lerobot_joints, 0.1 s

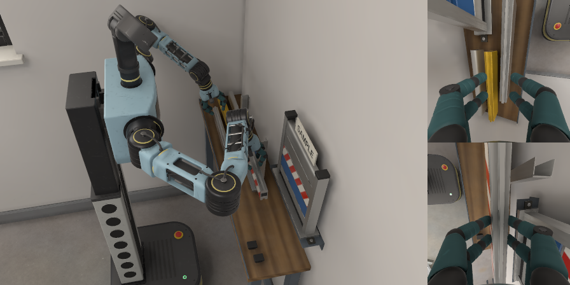R joints 89 53 -90 128 73 -83 76, 430 -146 266, 28 3 -96, 96 -1 28, 19, tips 19 -18 129, 19 18 129, -19 18 129, -19 -18 130. L joints 54 88 -83 131 52 -57 55, 387 326 142, 33 0 -95, -95 -1 -33, 37, tips 19 27 131, 19 -27 131, -19 -27 131, -19 27 131. Torso joints 761. Base. Camera 125 -1087 1309, 12 71 -69, 98 -19 -1
{"right_j1.pos": 88.5, "right_j2.pos": 53.2, "right_j3.pos": -90.5, "right_j4.pos": 127.7, "right_j5.pos": 72.8, "right_j6.pos": -83.3, "right_j7.pos": 75.8, "right_grip.pos": 17, "right_thumb_x.pos": 18.6, "right_thumb_y.pos": -17.7, "right_thumb_z.pos": 129.4, "right_index_x.pos": 18.6, "right_index_y.pos": 17.6, "right_index_z.pos": 129.3, "right_middle_x.pos": -18.6, "right_middle_y.pos": 17.6, "right_middle_z.pos": 129.4, "right_ring_x.pos": -18.6, "right_ring_y.pos": -17.9, "right_ring_z.pos": 129.9, "left_j1.pos": 53.7, "left_j2.pos": 88.4, "left_j3.pos": -83.2, "left_j4.pos": 130.9, "left_j5.pos": 52.1, "left_j6.pos": -56.7, "left_j7.pos": 54.6, "left_grip.pos": 34, "left_thumb_x.pos": 18.6, "left_thumb_y.pos": 26.7, "left_thumb_z.pos": 131.1, "left_index_x.pos": 18.6, "left_index_y.pos": -27.0, "left_index_z.pos": 130.8, "left_middle_x.pos": -18.6, "left_middle_y.pos": -26.8, "left_middle_z.pos": 130.9, "left_ring_x.pos": -18.6, "left_ring_y.pos": 26.9, "left_ring_z.pos": 131.1, "t1.pos": 760.6, "forward.pos": 0.0, "left.pos": 0.0, "turn_left.pos": 0.0}

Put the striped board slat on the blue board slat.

{"right_j1.pos": 90.7, "right_j2.pos": 39.3, "right_j3.pos": -87.5, "right_j4.pos": 121.9, "right_j5.pos": 76.7, "right_j6.pos": -88.0, "right_j7.pos": 82.4, "right_grip.pos": 4, "right_thumb_x.pos": 18.6, "right_thumb_y.pos": 6.1, "right_thumb_z.pos": 117.5, "right_index_x.pos": 18.6, "right_index_y.pos": -18.1, "right_index_z.pos": 107.5, "right_middle_x.pos": -18.6, "right_middle_y.pos": -18.2, "right_middle_z.pos": 107.5, "right_ring_x.pos": -18.6, "right_ring_y.pos": 19.6, "right_ring_z.pos": 106.4, "left_j1.pos": 53.5, "left_j2.pos": 88.3, "left_j3.pos": -83.4, "left_j4.pos": 130.7, "left_j5.pos": 51.8, "left_j6.pos": -56.4, "left_j7.pos": 54.7, "left_grip.pos": 34, "left_thumb_x.pos": 18.6, "left_thumb_y.pos": 26.1, "left_thumb_z.pos": 131.1, "left_index_x.pos": 18.6, "left_index_y.pos": -27.6, "left_index_z.pos": 130.8, "left_middle_x.pos": -18.6, "left_middle_y.pos": -26.2, "left_middle_z.pos": 130.7, "left_ring_x.pos": -18.6, "left_ring_y.pos": 26.7, "left_ring_z.pos": 131.1, "t1.pos": 762.5, "forward.pos": -0.2, "left.pos": -0.2, "turn_left.pos": 0.0}
